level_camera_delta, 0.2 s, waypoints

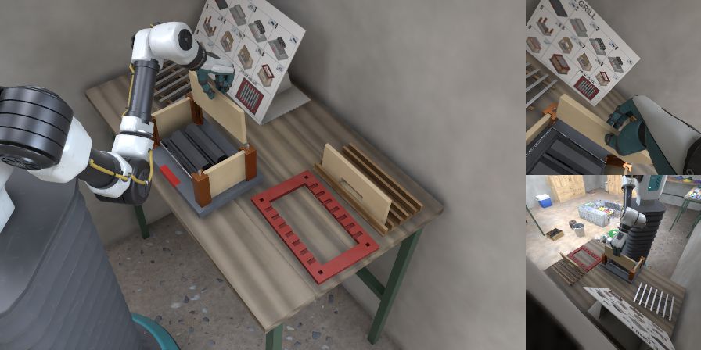R -115 851 1008, 1 100 -4, 77 2 64, 8, tips 14 34 124, 24 58 125, 6 57 125, -10 43 56, -22 42 51. Base. Camera 1071, 0 76 65, 100 0 0

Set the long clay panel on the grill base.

R500501500502500502492t500510497i500498499m500493496r500499500l500500500 B500500500
